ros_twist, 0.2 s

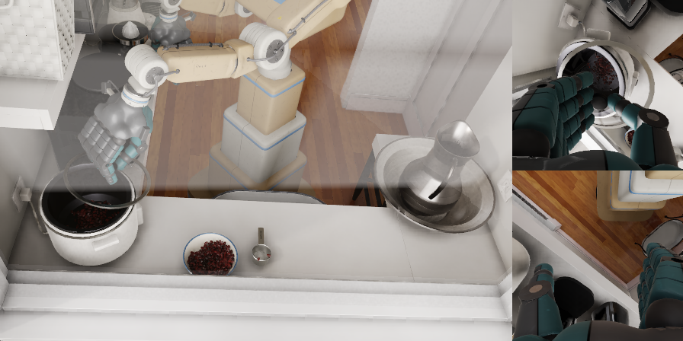R 305 -242 42, 0 0 -100, 0 100 0, 156, tips 0 -96 181, 43 93 184, 14 93 184, -14 93 184, -43 93 184. L 814 200 250, 43 -3 -90, -90 5 -44, 22, tips 0 30 179, 43 -18 183, 14 -18 183, -14 -18 183, -43 -18 183. Camera 1168 918 1166, -51 -40 -76, -72 69 12

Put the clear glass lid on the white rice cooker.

right_twist: {linear: {x: 0.000, y: 0.000, z: 0.000}, angular: {x: 0.00, y: 0.00, z: 0.00}}
right_gripper: {position: 0.156}
right_thumb: {thumb_x: 0.000, thumb_y: 0.000, thumb_z: 0.000}
right_index: {index_x: 0.000, index_y: 0.000, index_z: 0.000}
right_middle: {middle_x: 0.000, middle_y: 0.000, middle_z: 0.000}
right_ring: {ring_x: 0.000, ring_y: 0.000, ring_z: 0.000}
right_little: {little_x: 0.000, little_y: 0.000, little_z: 0.000}
left_twist: {linear: {x: 0.040, y: -0.004, z: -0.027}, angular: {x: 0.02, y: -0.14, z: -0.01}}
left_gripper: {position: 0.007}
left_thumb: {thumb_x: 0.000, thumb_y: 0.000, thumb_z: 0.000}
left_index: {index_x: 0.000, index_y: 0.000, index_z: 0.000}
left_middle: {middle_x: 0.000, middle_y: 0.000, middle_z: 0.000}
left_ring: {ring_x: 0.000, ring_y: 0.000, ring_z: 0.000}
left_little: {little_x: 0.000, little_y: 0.000, little_z: 0.000}
